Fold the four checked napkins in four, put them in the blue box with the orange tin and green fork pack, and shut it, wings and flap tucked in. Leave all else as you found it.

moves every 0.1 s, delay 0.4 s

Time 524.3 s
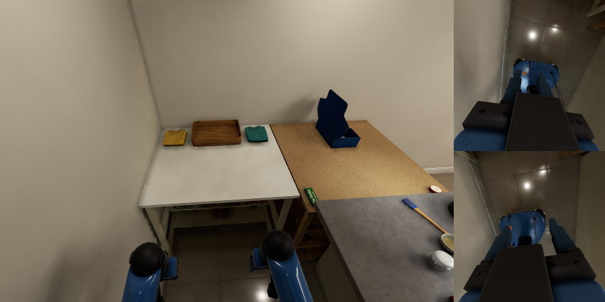C540 R533681318498599516600500510074e557654242 L454681311499599516600500509031e446654231 E494540

B543498499
B543498499
B543498499
B542498500
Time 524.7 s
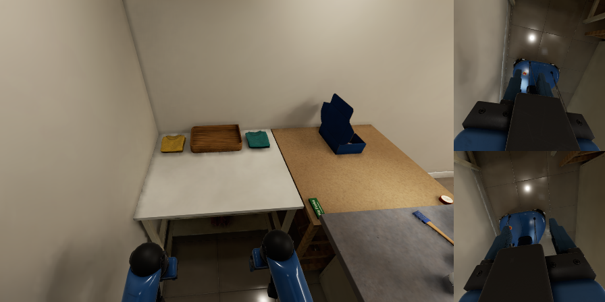C540 R533681318498599516600500510074e557654241 L454681310499599516600500509031e446654230 E494540

B541499500
B540498499
B539498499
B538499500
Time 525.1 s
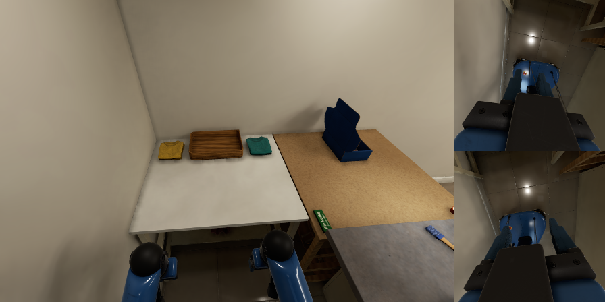C540 R533681318498599516600500510074e557654241 L454681311499599516600500509031e446654230 E494540

B536499500
B535498499
B533498499
B531499500
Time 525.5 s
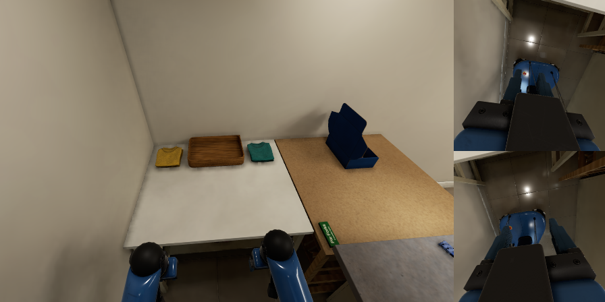C540 R533681318498599516600500510074e557654241 L454681310499599516600500509031e446654230 E494540

B529499500
B527499499
B525499499
B524499500
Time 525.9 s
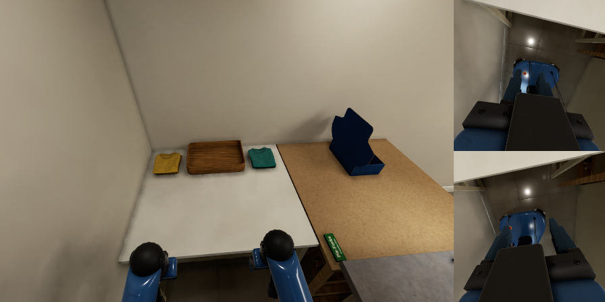C540 R533681318498599516600500510074e557654240 L454681310499599516600500509031e446654229 E494540

B521499500
B518499500
B516499500
B514500500
